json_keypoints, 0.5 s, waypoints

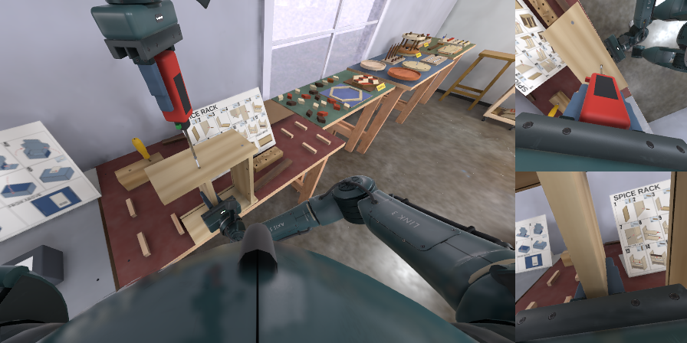R 430 169 925, 77 64 0, 64 -77 0, 16. L 412 153 1260, 0 0 -100, -99 12 0, 42. Base. Head 0 49. Camera 108 0 1402, 66 0 -75, 0 -100 0
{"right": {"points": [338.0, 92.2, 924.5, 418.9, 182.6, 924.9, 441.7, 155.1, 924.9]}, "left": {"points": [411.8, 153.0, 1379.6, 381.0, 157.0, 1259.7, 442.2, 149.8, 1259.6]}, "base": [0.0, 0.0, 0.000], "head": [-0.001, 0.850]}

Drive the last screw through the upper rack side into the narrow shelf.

{"right": {"points": [338.2, 92.3, 924.7, 423.9, 176.9, 925.0, 436.7, 161.5, 925.0]}, "left": {"points": [412.1, 153.6, 1372.3, 386.3, 157.0, 1252.3, 437.7, 151.0, 1252.2]}, "base": [0.3, -0.1, 0.000], "head": [-0.001, 0.849]}
